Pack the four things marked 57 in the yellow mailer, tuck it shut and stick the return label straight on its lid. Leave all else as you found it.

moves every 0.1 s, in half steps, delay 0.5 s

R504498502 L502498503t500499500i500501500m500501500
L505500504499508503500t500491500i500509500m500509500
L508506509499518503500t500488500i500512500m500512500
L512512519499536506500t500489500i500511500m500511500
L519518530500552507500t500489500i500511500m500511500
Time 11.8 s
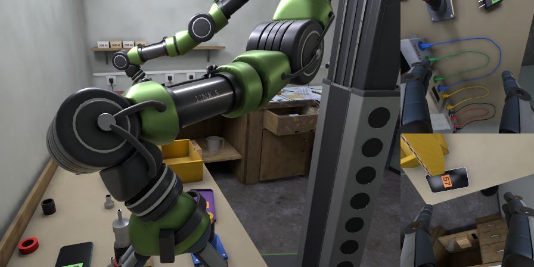C520 R441581530500600500400500496126t500425646i512574647m488574647e505495524 L495582311500600500600500504126t500575645i512426647m488426647e540510368

L525518543500566507500t500496501i500503501m500503501
L530516552501574506500t500485501i500511501m500511501
L533512560502578503500t500499500i500501500m500501500
L534506566503578501500t500488500i500509500m500509500
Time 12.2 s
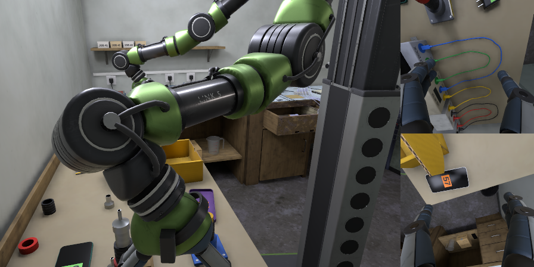C520 R441581531500600500400500496126t500425646i512574647m488574647e504495524 L496583312499600500600501495109t500564646i512438647m488438647e542512371

L532504574503578498500t500503499i500499499m500499499
L528502582505578497500t500492500i500505500m500505500
L522502588507578496500t500506499i500497499m500497499
L515502595510578496500
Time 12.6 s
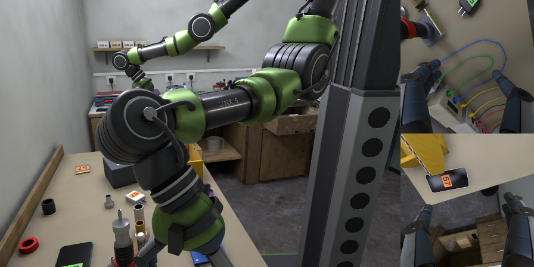C520 R441581531500600500400500496126t500425646i512574647m488574647e504495524 L501586321495600503587505451090t500553647i512446648m488446648e552521382

L506504600511578498500
L499508607511578498500
L493512613510578501500i500499500m500499500
L489514618508578502500
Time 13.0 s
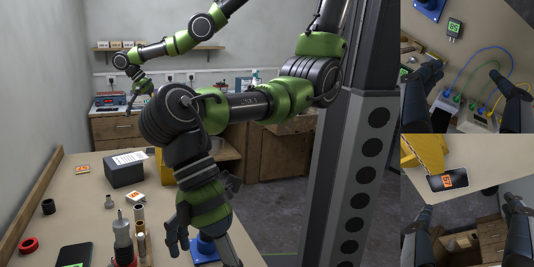C520 R441581531500600500400500496126t500425646i512574647m488574647e504495524 L505586335500600507556506417086t500551646i512448647m488448647e564527395

L490516620508578505500
L491516621505578504500
L493518620503578505500
L494518619501576506500
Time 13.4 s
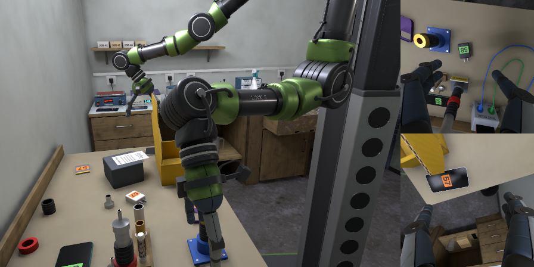C520 R441581531500600500400500496126t500425646i512574647m488574647e504495524 L505588350505599511519510402093t500556646i512446647m488446647e574529404

L498516617501576506500
L502516617500578507500
L506514614498578508500
L507514613499578510500
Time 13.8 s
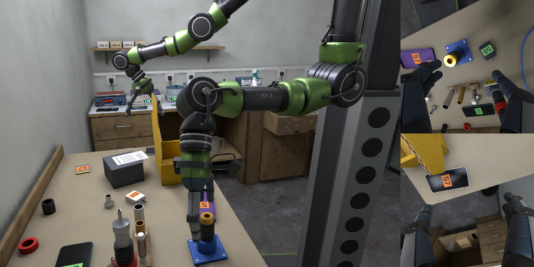C520 R441581531500600500400500496126t500425646i512574647m488574647e504495524 L503590371509599511473513405093t500556646i512446647m488446647e585529409

L509512612499576510500
L514514612499576510500
L514514609499576510500
L511514604501574509500
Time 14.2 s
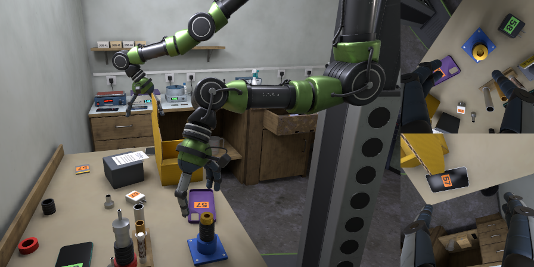C520 R441581531500600500400500496126t500425646i512574647m488574647e504495524 L503593391510599505433510427093t500556646i512446647m488446647e595528409

L506510588503562508500
L503510569503546505500
L502506544502528503500
L501504521503514501500
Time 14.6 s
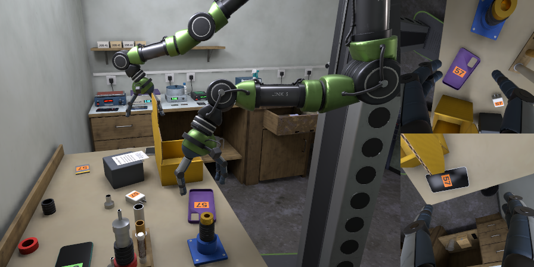C520 R441581531500600500400500496126t500425646i512574647m488574647e504495524 L505596412505600500405505469093t500556646i512446647m488446647e603527405

L501500506503506501500
hold
hold
L503502501
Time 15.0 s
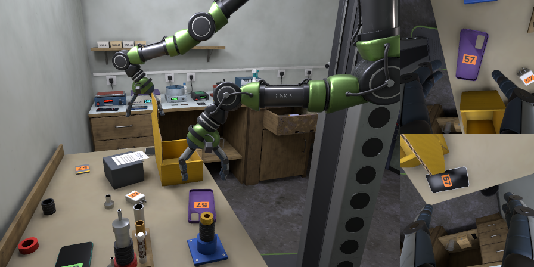C520 R441581531500600500400500496126t500425646i512574647m488574647e504495524 L505597423502600499400502496093t500556646i512446647m488446647e604526401

L500516500
L497536499
L493562497
L492580495
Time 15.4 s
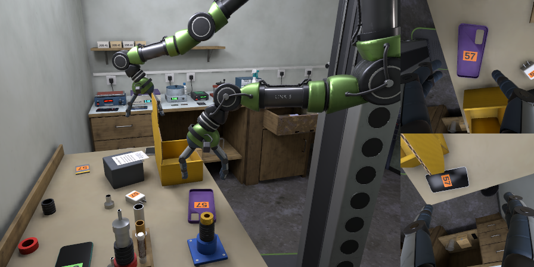C520 R441581531500600500400500496126t500425646i512574647m488574647e504495524 L505598423502600500400502497093t500556646i512446647m488446647e604526401

L492586495
L496578498
L499560498
L502542499
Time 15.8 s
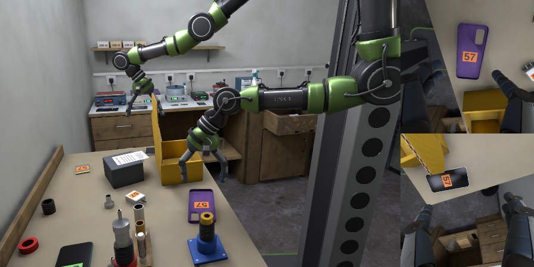C520 R441581531500600500400500496126t500425646i512574647m488574647e504495524 L504603423502600500400502497093t500556646i512446647m488446647e602527402

L502528499
L502522499
hold
L502506499500502500500
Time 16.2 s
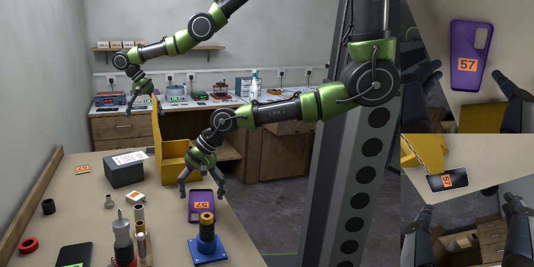C520 R441581531500600500400500496126t500425646i512574647m488574647e504495524 L503617423502600500400502497093t500556646i512446647m488446647e597528404

hold
hold
L503502501500500500500
hold
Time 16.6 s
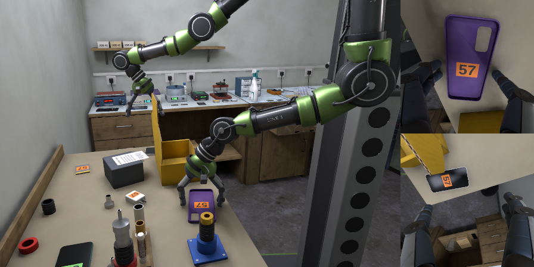C520 R441581531500600500400500496126t500425646i512574647m488574647e504495524 L503621423502600500400502497093t500555646i512446647m488446647e596528404

hold
hold
L503500501t500496500i500504500m500504500
L503498501t500495500i500505500m500505500
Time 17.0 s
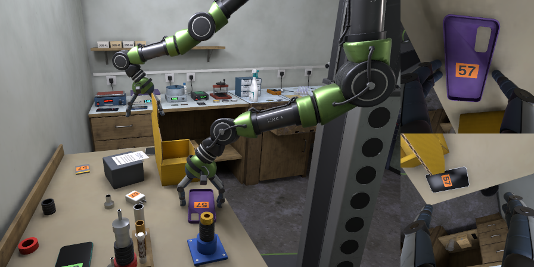C520 R441581531500600500400500496126t500425646i512574647m488574647e504495524 L503621423501600500400501498093t500556646i512446647m488446647e596528404

Li500505500m500505500
Lt500495500i500505500m500505500
L502498499t500495500i500505500m500505500
Lt500495500i500505500m500505500
Lt500495500i500505500m500505500
Lt500499500i500505500m500505500
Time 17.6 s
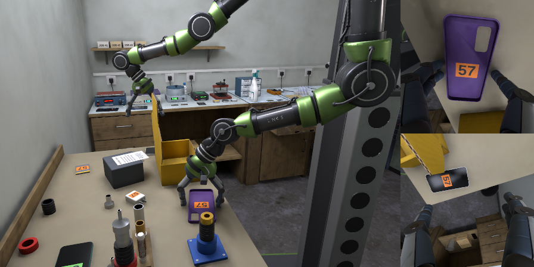C520 R441581531500600500400500496126t500425646i512574647m488574647e504495524 L503621423501600500400501498085t500552645i512450647m488450647e596528404

Lt500496500i500502500m500502500
Lt500492500i500505500m500505500
Lt500488500i500507500m500507500
hold
Lt500488500i500509500m500509500
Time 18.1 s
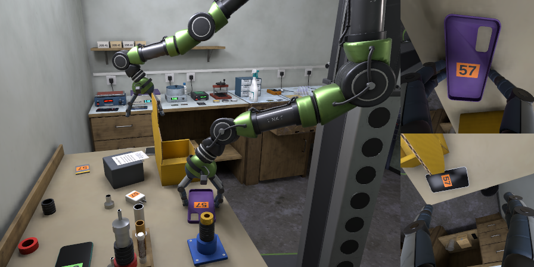C520 R441581531500600500400500496126t500425646i512574647m488574647e504495524 L503621423501600500400501498076t500548645i512455647m488455647e596528404

Lt500489499
hold
L503498501
L504498500
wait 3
L502484499
L500468500
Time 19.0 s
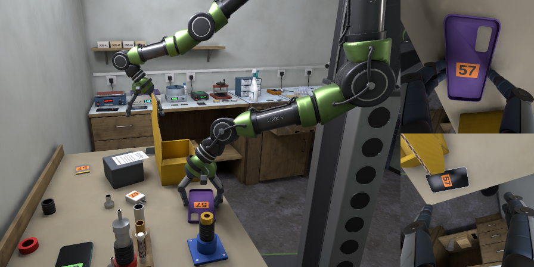C520 R441581531500600500400500496126t500425646i512574647m488574647e504495524 L503621423502600500400502498074t500546645i512455647m488455647e596528404

L500450500
L498440497498498501500
L482432486493496504500
L460426473489492509500
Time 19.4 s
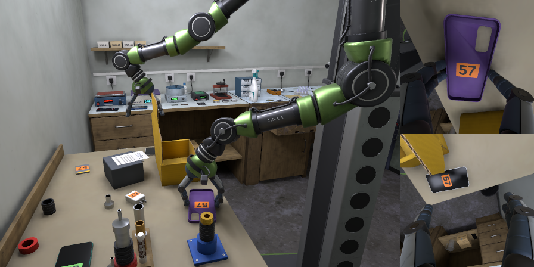C520 R441581531500600500400500496126t500425646i512574647m488574647e504495524 L503619423501600500400501498074t500546645i512455647m488455647e597528404

L435422460486488516500
L421420453484484520500
L414416450483482522500
L414414453482480523500
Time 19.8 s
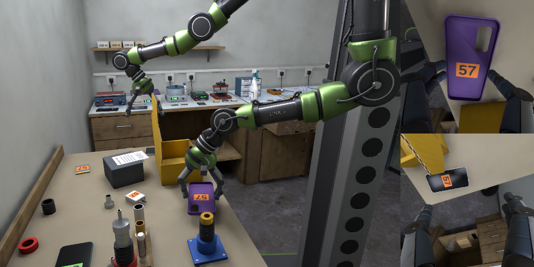C520 R441581531500600500400500496126t500425646i512574647m488574647e504495524 L501609421500600498400500497074t500546645i512455647m488455647e599527403

L415408459486480523500
L416402468490480525500
L420396477496482524500
L422394485499482524500
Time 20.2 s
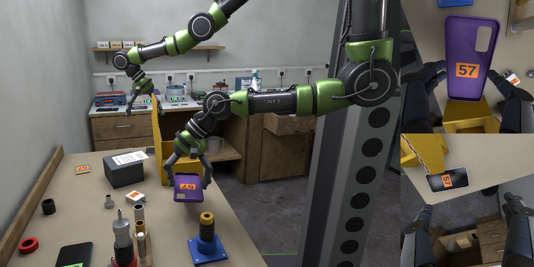C520 R441581531500600500400500496126t500425646i512574647m488574647e504495524 L488596413490599489401488488074t500546645i512455647m488455647e596528405

L425392493500484523500
L425390497503486524500
L423390501503488524500
L422392499503488524500
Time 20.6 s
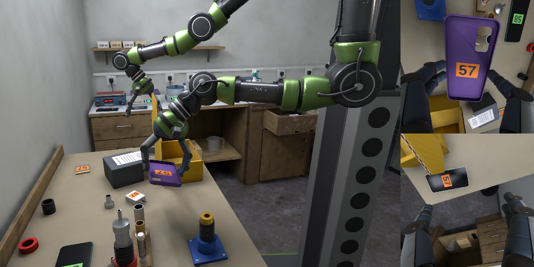C520 R441581531500600500400500496126t500425646i512574647m488574647e504495524 L473579408478596482406474478074t500546645i512455647m488455647e588529406

L423392498503488524500
L422392497503488524500
L427396496502488522500
L431402496501490521500
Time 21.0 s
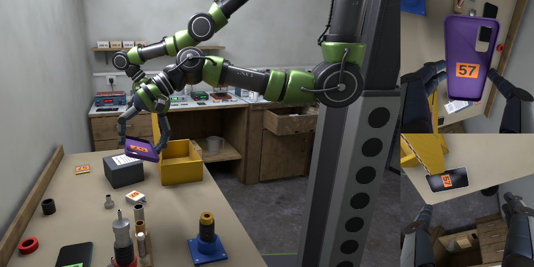C520 R441581531500600500400500496126t500425646i512574647m488574647e504495524 L459561408466592481413462469074t500546645i512455647m488455647e579529408

L446420496502492515500
L462440496502494511500
L479466497501496506500
hold
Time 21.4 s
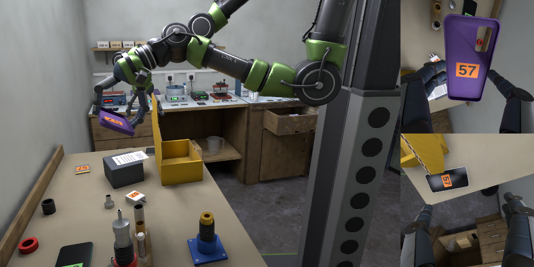C520 R441581531500600500400500496126t500425646i512574647m488574647e504495524 L446543407456587480421451463074t500546645i512455647m488455647e567528410

hold
hold
hold
B499501497
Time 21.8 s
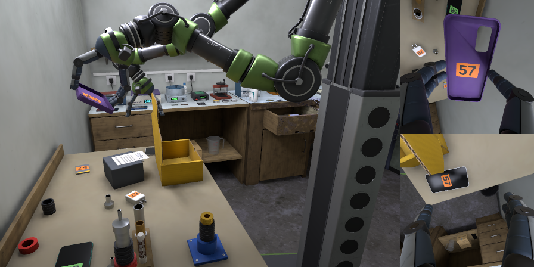C520 R441582531500600500400500496126t500425646i512574647m488574647e504495524 L439533407451585479425447460074t500546645i512455647m488455647e559526412

B498502486
B495505471
B493508456
B491510444
B490512434
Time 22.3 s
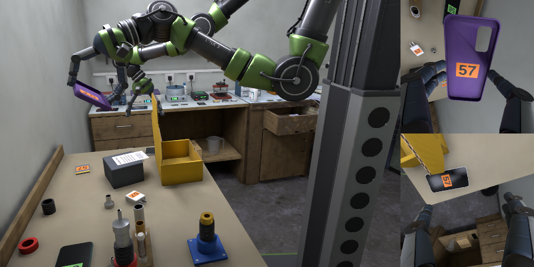C520 R441581531500600500400500496126t500425646i512574647m488574647e505495524 L438533407451585479425447460074t500546645i512455647m488455647e559526412

B488513427
B488514423
B488514424
B489513428
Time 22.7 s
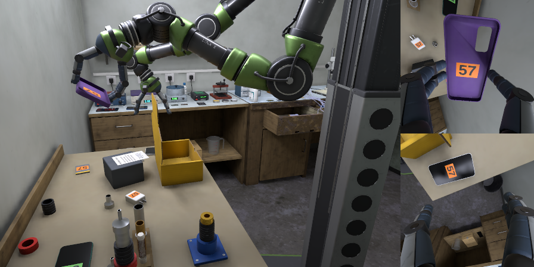C520 R455582549500600500400500510126t500425646i512574647m488574647e515495531 L435533426448585486421447470074t500546645i512455647m488455647e556526414

B490512435
R502496496 B492510445
B493507458
B495504472
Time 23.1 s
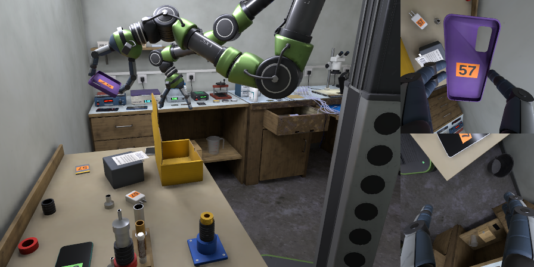C520 R478581569500600500404500528126t500425646i512574647m488574647e536495542 L436533453447585496417447486074t500546645i512455647m488455647e551526418

hold
hold
hold
hold
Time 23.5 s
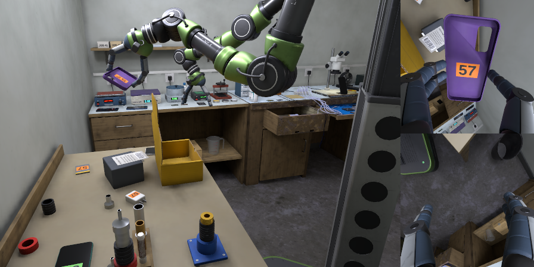C520 R502581584500600500410500544126t500425646i512574647m488574647e553495547 L440533476447585505415447500074t500546645i512455647m488455647e548526423

hold
hold
hold
L503498498
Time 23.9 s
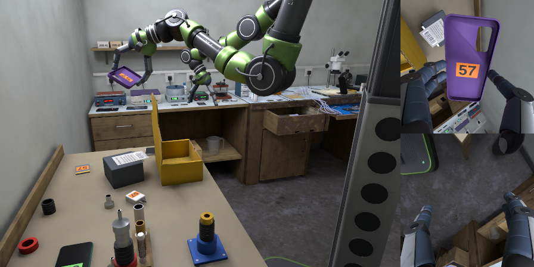C520 R503581585500600500411500545126t500425646i512574647m488574647e555495548 L440533478447585506415447501074t500546645i512455647m488455647e548526423

hold
hold
L518502505498498497500
L539504513496494490500
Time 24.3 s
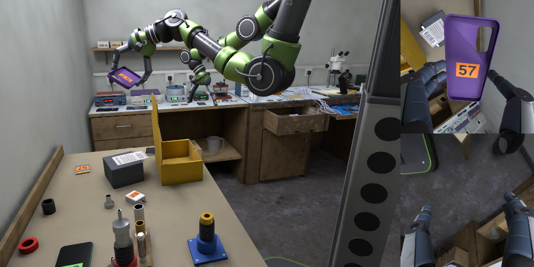C520 R503581585500600500411500545126t500425646i512574647m488574647e555495548 L441533478447585506415447501074t500546645i512455647m488455647e548526423

L571510524494490483500
L594514529492488476500
L610520532491486475500
L617524533494486475500
L619534532495486477500
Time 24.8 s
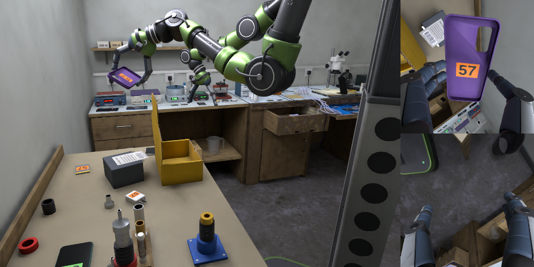C520 R503581585500600500411500545126t500425646i512574647m488574647e555495548 L443534479449586505414448501074t500546645i512455647m488455647e548526424

L616542527498488478500
L602554519499488479500
L586564512500490481500
L567578505501490483500
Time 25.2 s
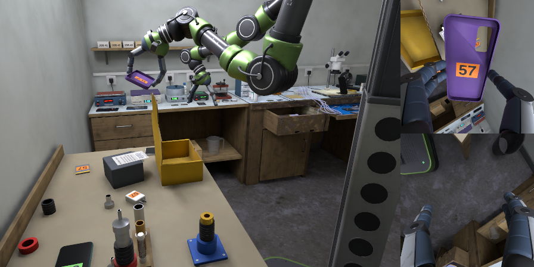C520 R503581585500600500411500545126t500425646i512574647m488574647e555495548 L460537484460592497408460496074t500546645i512455647m488455647e551526426

L551590499501490483500
L536606489501490483500
L523618483503490482500
L510626478504490481500
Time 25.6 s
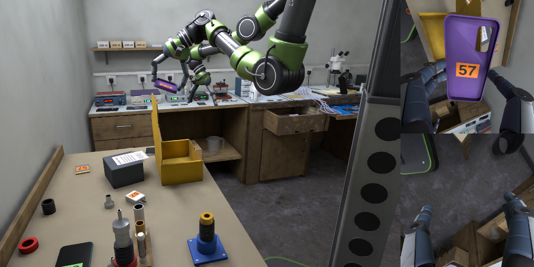C520 R503581585500600500411500545126t500425646i512574647m488574647e555495548 L478545488471596494405471490074t500546645i512455647m488455647e555527425

L500626474506488480500
L492620472508488479500
L489610474511488479500
L486588478512490481500
